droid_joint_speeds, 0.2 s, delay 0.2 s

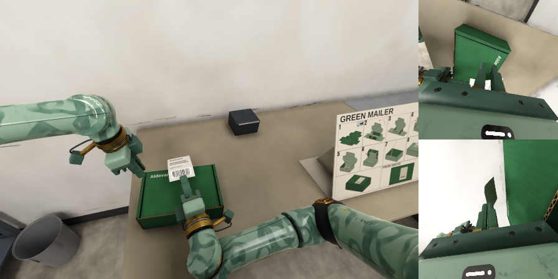R joints 43 22 -94 113 -23 -105 34, 440 -17 136, 99 12 0, 0 0 -100, 0. L joints 105 32 -108 99 121 -76 -3, 484 99 165, 2 -20 -98, 100 4 1, 12. Torso joints 348. Base. Camera 142 -20 570, 71 -17 -68, -24 -97 0

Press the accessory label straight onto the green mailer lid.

[0.00, 0.00, 0.00, 0.00, 0.00, 0.00, 0.00, 1.00, 0.03, -0.32, 0.07, -0.29, 0.13, -0.09, 0.07, 1.00, 0.000, 0.000, 0.000, 0.00]
